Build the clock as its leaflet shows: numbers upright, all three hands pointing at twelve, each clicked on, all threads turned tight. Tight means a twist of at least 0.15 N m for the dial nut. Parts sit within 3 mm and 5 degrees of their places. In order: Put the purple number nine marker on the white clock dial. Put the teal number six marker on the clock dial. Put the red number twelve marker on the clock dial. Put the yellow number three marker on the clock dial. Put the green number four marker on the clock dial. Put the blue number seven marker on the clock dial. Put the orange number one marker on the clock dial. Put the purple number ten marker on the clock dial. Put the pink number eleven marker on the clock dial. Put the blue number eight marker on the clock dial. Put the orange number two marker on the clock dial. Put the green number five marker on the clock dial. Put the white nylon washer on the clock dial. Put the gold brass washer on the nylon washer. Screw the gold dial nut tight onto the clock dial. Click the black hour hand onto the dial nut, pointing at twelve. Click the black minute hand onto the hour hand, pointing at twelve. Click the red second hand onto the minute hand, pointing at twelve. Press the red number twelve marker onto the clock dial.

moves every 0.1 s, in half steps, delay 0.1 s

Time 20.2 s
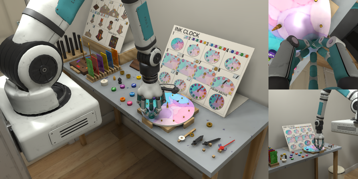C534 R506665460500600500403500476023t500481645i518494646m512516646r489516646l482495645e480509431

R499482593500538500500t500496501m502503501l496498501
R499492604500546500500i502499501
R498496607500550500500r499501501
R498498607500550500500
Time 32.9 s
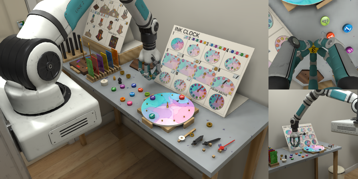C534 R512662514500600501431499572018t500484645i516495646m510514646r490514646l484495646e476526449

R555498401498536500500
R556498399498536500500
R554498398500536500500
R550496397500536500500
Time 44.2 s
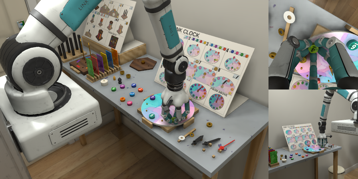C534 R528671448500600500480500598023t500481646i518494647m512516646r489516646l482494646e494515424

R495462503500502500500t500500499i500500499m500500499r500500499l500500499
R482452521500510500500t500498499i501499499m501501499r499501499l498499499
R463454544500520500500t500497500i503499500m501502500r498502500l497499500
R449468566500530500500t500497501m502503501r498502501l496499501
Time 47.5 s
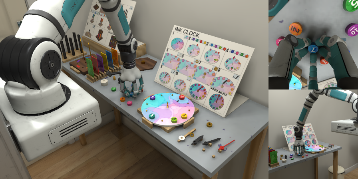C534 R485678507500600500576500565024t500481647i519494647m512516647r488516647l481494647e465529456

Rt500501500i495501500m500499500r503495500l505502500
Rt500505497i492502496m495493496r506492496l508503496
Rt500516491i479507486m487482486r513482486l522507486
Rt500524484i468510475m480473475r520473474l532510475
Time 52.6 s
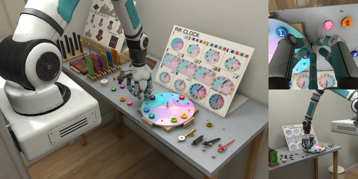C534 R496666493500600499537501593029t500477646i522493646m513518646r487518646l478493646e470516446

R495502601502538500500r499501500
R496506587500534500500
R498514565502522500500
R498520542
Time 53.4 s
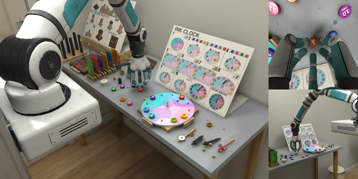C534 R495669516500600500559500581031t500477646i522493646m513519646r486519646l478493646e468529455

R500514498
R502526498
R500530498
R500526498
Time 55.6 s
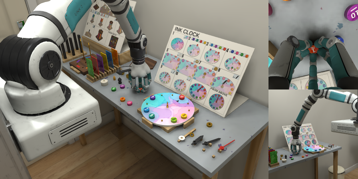C534 R495678516500600500559500581018t500483645i516495645m510514645r490514645l484495645e469534457

R520444481500498498500
R539444465500496500500
R561458448500494500500
R577476437500492500500
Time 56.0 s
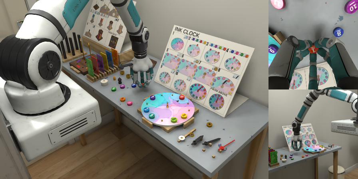C534 R501667511500600500557500582018t500483645i516495645m510514645r490514645l484495645e472525451

R584490434500492500500
R584496432500494500500
R582498432498494500500
R582498432498492500500
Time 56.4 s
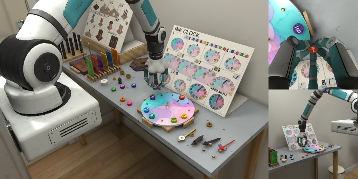C534 R519665497500600500553500585018t500483645i516495645m510514645r490514645l484495645e482523443

R582498432500492500500
R582500432500494500500
R575502437500494498500
R565506445500492498500
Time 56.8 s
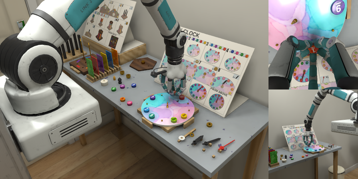C534 R537665483500600500548500588018t500483645i516495645m510514645r490514645l484495645e492525436

R549514458
R532520471498496500500l529509478
R515514487
R505504495
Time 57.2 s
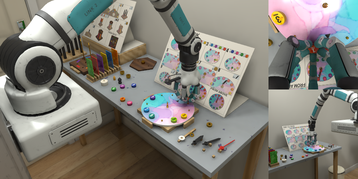C534 R547669475500600500544501590018t500483645i516495645m510514645r490514645l484495645e496528433

hold
hold
R498500498
R498504498502500498500
R498508498
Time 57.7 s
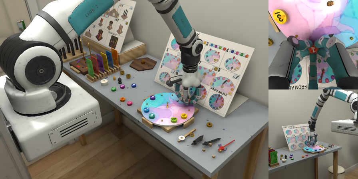C534 R547669475500600500545500590018t500483645i516495645m510514645r490514645l484494645e496528433

R498512498
R498514498
R498514498
R498516498
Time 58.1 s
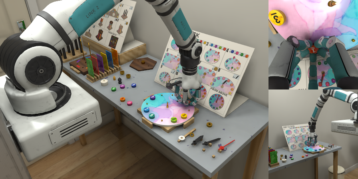C534 R547671475501600500545499590018t500483645i516495645m510514645r490513645l484494645e497530434

R498520498i470507478l529511478
R498520498i470509477m481474477l530510477
hold
hold
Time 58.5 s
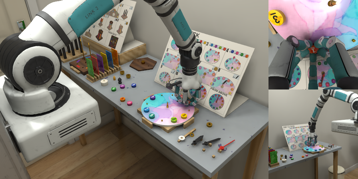C534 R547672475501600500545499590018t500483644i516495645m510514645r490513645l484494645e497531434

R498508498t500511494i484505490m490486490r511486490l517506490
R498496498t500501500i499500500m500499500r500499500l501500500
R498494498t500499500i501500500m501500500r500501500l499500500
R496492497500500500500
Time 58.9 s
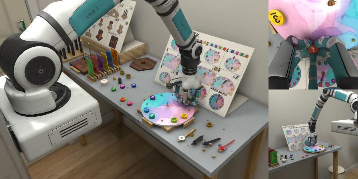C534 R547671475500600500544500590022t500481646i518494645m511515646r489515646l482494646e497530434

R492482500t500500499i500500499m500500499r500500499l500500499
R482470507t500500499m500500499r500500499l500500499
R459470523500504500500
R438480539500508500500t500499500i502499500m501502500r499502500l499500500
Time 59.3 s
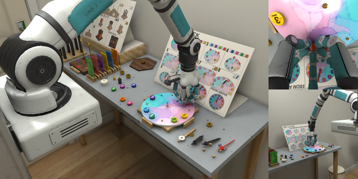C534 R542667478500600500546500589022t500481644i518495644m511515645r488515645l482494645e494526434

R423490551500512500500t500497501i503499501m502503501r498503501l497499501
R419494554500516500500t500497502i504499502
R416498555500516500500t500497502i503499502m502502502l497499502
R416498555502514500500t500498501m501502501r499502501
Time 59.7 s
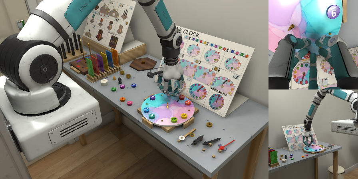C534 R525666490501600499555500584028t500478646i521493646m513518646r487518646l479493646e484523441

R416496555502514500500
R415498553502516502500
R415498553500516502500
R417498553500516500500
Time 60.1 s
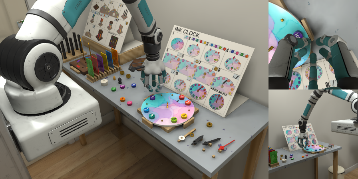C534 R507666502501600500564500577031t500477646i522493647m514519646r486519646l478493647e474523448

R416498555502516500500
R416498555502514500500
R416498555500514500500
R417500553500516502500
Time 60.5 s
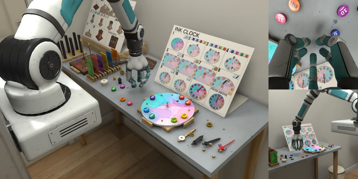C534 R488666515501600500572499569031t500477646i522493647m514519646r486519646l478493647e464524454

R421504550502516502500
R431506544502514500500
R450514529502512500500
R468518518502510500500
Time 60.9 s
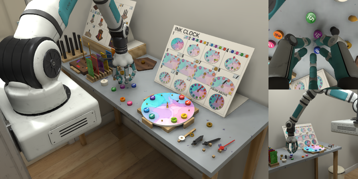C534 R474668525501600500579500561031t500477646i522493647m514519646r486519646l478493647e456528459

R486512508500506500500
R496504501
hold
hold
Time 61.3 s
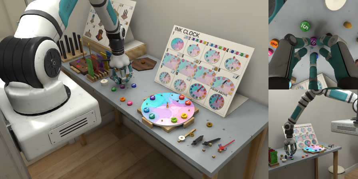C534 R472670526501600500581500558031t500477646i522493647m514519646r486519646l478493647e455531461

R498510498
R500524498502500502500
R500530498
R500526498
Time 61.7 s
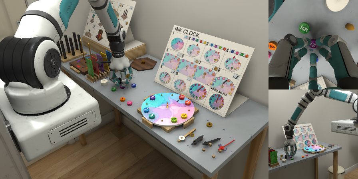C534 R472674526500600500581500558031t500477646i522493647m514519646r486519646l478493647e456534462

R499518496
R499510496
R500504498
hold
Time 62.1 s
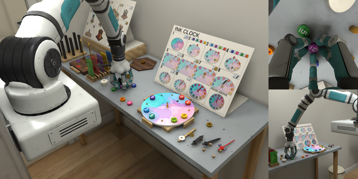C534 R472678526500600500581500559031t500477646i522493647m514519646r486519646l478493647e456536463

hold
Rt500501500i498500500m499499500r501499500l502501499
Rt500505500i495501500m497496500r503496500l505502499
Rt500508500m495493500r505493500l505502500
Rt500504500i495502500m497496500r503496500l504502500
Rt500501500i495502500l504502500
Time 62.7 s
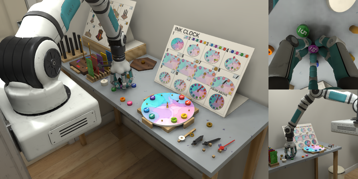C534 R472677526500600500581500559023t500481647i518494647m511516647r488516647l481494647e456536463

Rt500509495i487504493m492489493r508489493l513504493
Rt500519488i475508482m484478482r516479482l525508482
Rt500526482i466511471m479471472r521471472l533511472
Rt500524484i468511474m480472474l532510474
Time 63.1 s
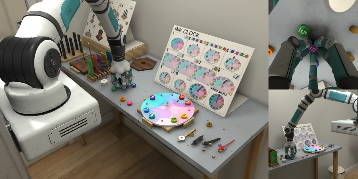C534 R472678526500600500581500559019t500483646i516494646m510514646r490514646l484495646e456536463

Rr519472474
Rr519473475l531508476
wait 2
R501480496
R507462493
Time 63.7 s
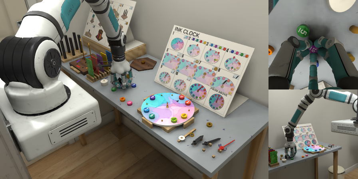C534 R472677526500600500581500559018t500483645i516494646m511514646r490514646l484495645e456535462

R529456477500504500500
R554462459500510500500
R575474449500514500500
R582488442500516500500
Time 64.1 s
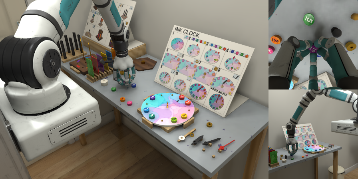C534 R480669521500600501584500555018t500483645i516494646m511514646r490514646l484495645e461528457

R585496439500516500500
R587496439500516500500
R585498437498518498500i468512474m479474474r519472475
R585498439498518498500
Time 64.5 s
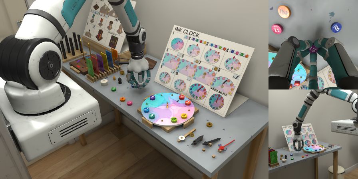C534 R499668508499600501590500544018t500483645i516494646m511514646r490514646l484495645e472525451

R578498443500516500500
R570496450500516500500
R556496460500514498500
R540498469500510498500
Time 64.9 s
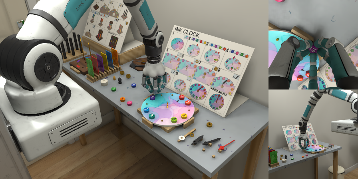C534 R515668497500600500595500532018t500483645i516495646m510514646r490514646l484495645e481524445

R522498482500506500500
hold
hold
hold
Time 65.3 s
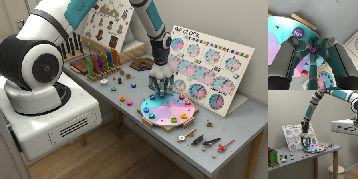C534 R519668494500600500596500529018t500483645i516495646m510514646r490514646l484495645e482525444

R498502498498496498500
R498506498498494498500
R500510500500496500500
R500512498
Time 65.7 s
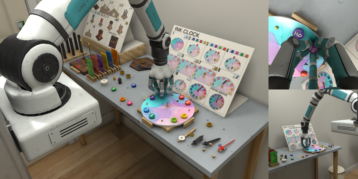C534 R519670494501600499595500531018t500483645i516495646m510514646r490514646l484495645e482526445

R501514496
R498514498i468510474m481473475
R498514498
R498518498
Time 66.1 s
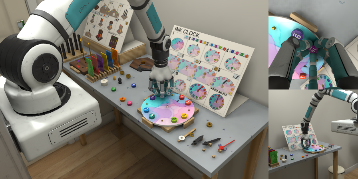C534 R519671494501600500595500531018t500483645i516495645m509514645r489514646l484495646e483527445

R499518496i469510475l532510475
hold
hold
R499508496t500512493i483506489m489485489r511485489l518506489
R499498496t500499500i499500500m500499500r500499500l501500500
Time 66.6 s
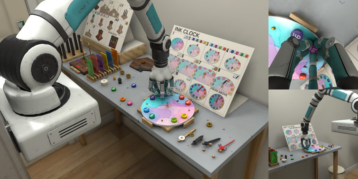C534 R519671494500600500595500531018t500483645i516495645m510514645r489514646l484495645e483527445

R498496498i501500500m500501500r499500500l500499500
R496494497l499500500
R495482495t500500499i500500499m500500499r500500499l500500499
R491468496t500499499i500500499m500500499r500500499l500500499
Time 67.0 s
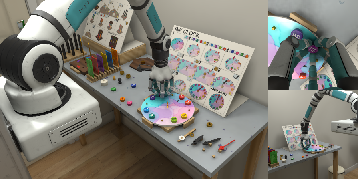C534 R519671494500600500595500531023t500481646i518494646m511516646r487516647l481494647e482526445

R467462494500506500500t500497500i502499500m501501499r499501499l498499499
R441466491500512500500i504499500m502502500r499503500l497499500
R423478487500516500500t500497501i504499501m503503501r499503501l497499501
R413488486500520500500i503499501
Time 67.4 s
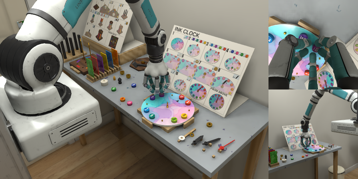C534 R510664493501600500597499526026t500479646i519494646m512517645r487517646l480494645e475517444

R409496487500522500500t500498501r499502501l498499501
R409502487500522500500
R417510486500522502500i501500500
R431516489502520502500
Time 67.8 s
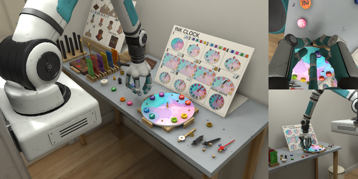C534 R491664490501600499600499510030t500477646i521493646m513519646r486519647l478493646e466513445

R452524493502518500500
R473528493500514500500
R489518496
hold
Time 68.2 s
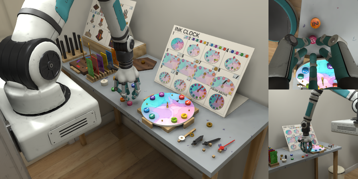C534 R482669489501600499600499498030t500477647i522493646m513519646r486519647l478493647e464515448

R500498498
hold
R500500498
R500512498
R500524498500502502500
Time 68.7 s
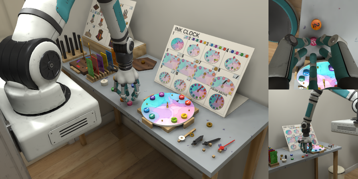C534 R482670489500600500600500498030t500477647i522493646m513519646r486519647l478493647e464516449

R500530498
R501528496
R501520496
R500510498
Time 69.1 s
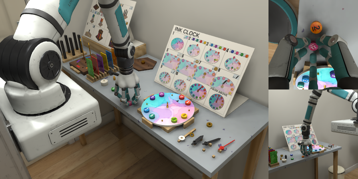C534 R482677489499600499600500497030t500477647i522493646m513519646r486519647l478493647e466521452

R500504498
hold
hold
R498498498t500502500i499500500m500499500r501499500l501501500
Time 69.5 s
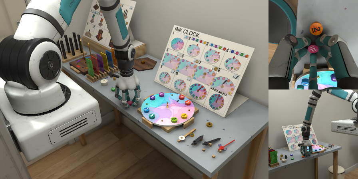C534 R482678489500600499600500497030t500477647i522493646m513519646r486519647l478493647e466522452

Rt500505500i495501500m498497500r503496500l505502500
Rt500506500i492502500m496494500r505493500l508503500
Rt500505500i496502500m494493500r503496500l505502500
Rt500505500i495502500m497496500l505502500
Rt500506497i492503495m496494496r505493495l508503495
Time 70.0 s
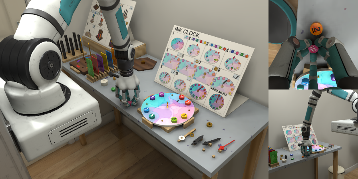C534 R482677489500600499600500497022t500482647i518494647m511515648r489516648l482494648e466521452

Rt500515491i479507487m488484487r514482486l522507486
Rt500523483i469510475m481474475r520472475l532510474
Rt500524482i467511473m480472473r521471473l533510473
Rt500524484m480473474
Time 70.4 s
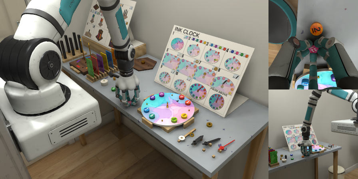C534 R482678489500600499600500497018t500484645i516495646m510514646r490514646l484495646e466522452

Rt500523485i468510475
Rl532510475
hold
R500496498
R500482498
R505464497502498500500
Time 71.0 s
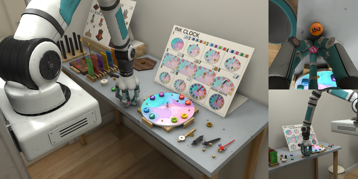C534 R482677489500600499600500497018t500484645i516495646m510514646r490514646l484495646e465521451

R521448498502488500500
R543442500500476500500
R569456503500464500500
R589474505500458500500
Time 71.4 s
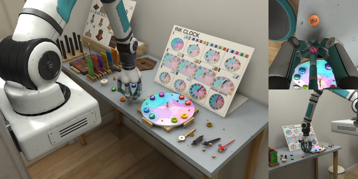C534 R488667490500600500600500509018t500484645i516495646m510514646r490514646l484495646e468514445

R597488506500456500500
R599494506500454500500
R599498504500454498500
R597500502500454498500
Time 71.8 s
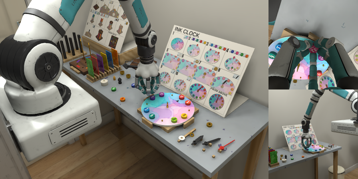C534 R510665491499600500591501542018t500484645i516495646m510514646r490514646l484495646e478519443

R589502503500456498500
R579506505500456498500
R557516503500462500500
R536520501500470500500
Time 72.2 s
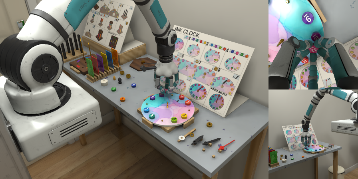C534 R528666493500600500572500569018t500484645i516495646m510514646r490514646l484495646e486527442

R518512499500484498500
R505502497
hold
R498498498
